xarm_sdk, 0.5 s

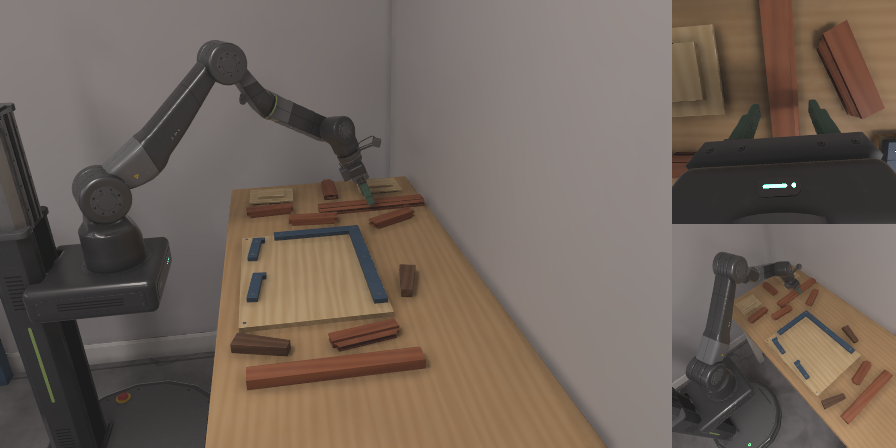R 749 208 42, 37 1 -93, 3 -100 0, 69. Base. Camera 465 -1267 655, 11 90 -43, 99 -14 -3
arm.set_servo_cartesian([748.5, 208.4, 42.1, -180.0, -22.0, 1.7])
arm.set_gripper_position(537)
base.move(0.0, 0.0, 0.0)

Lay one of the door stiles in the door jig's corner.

arm.set_servo_cartesian([755.0, 208.6, 26.2, -180.0, -21.9, 1.7])
arm.set_gripper_position(541)
base.move(0.1, 0.1, 0.0)
